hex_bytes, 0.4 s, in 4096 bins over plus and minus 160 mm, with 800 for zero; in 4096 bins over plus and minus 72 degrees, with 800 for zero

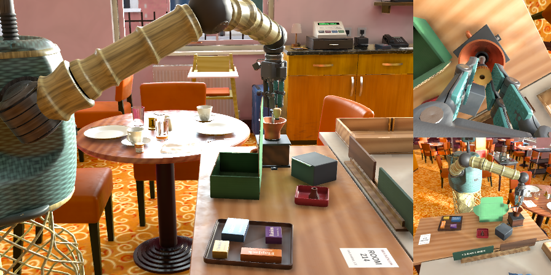R 233 377 1685, 1 100 0, 82 -1 58, 25. Base. Camera 1408, -1 29 96, 100 2 0

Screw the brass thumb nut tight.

8008008008007F9BD2D82800800800
